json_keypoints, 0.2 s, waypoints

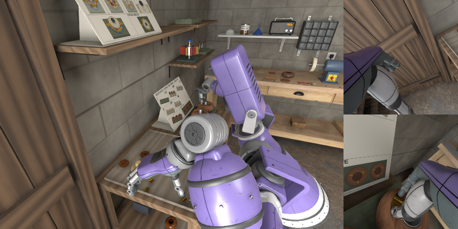R 339 -726 943, 0 -1 -100, 32 -95 1, 13, tips 15 27 125, 15 66 126, 7 44 72, -10 41 66. L 370 350 1202, 0 0 -100, -100 0 0, 96, tips 15 12 123, 21 -106 124, 4 -106 125, -13 -107 122. Base. Camera 258 654 1592, 20 -85 -49, -98 -22 -2
{"right": {"points": [338.4, -724.2, 1063.3, 333.5, -710.1, 943.1, 344.1, -741.6, 943.6], "thumb": [15.2, 26.8, 124.5], "index": [15.1, 66.5, 125.5], "middle": [6.5, 43.5, 72.2], "ring": [-10.0, 40.6, 65.7]}, "left": {"points": [369.6, 350.2, 1322.2, 311.6, 350.3, 1202.2, 427.6, 350.2, 1202.1], "thumb": [15.0, 12.0, 123.1], "index": [21.1, -105.7, 124.2], "middle": [4.0, -106.2, 125.3], "ring": [-12.5, -106.9, 121.5]}, "base": [0.0, 0.0, 0.000]}

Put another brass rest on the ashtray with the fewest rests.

{"right": {"points": [338.4, -724.2, 1071.3, 333.5, -710.0, 951.1, 344.1, -741.6, 951.5], "thumb": [15.4, 26.0, 124.5], "index": [14.9, 66.2, 125.5], "middle": [6.5, 43.5, 73.7], "ring": [-9.9, 40.6, 65.9]}, "base": [-0.1, 0.0, 0.000]}
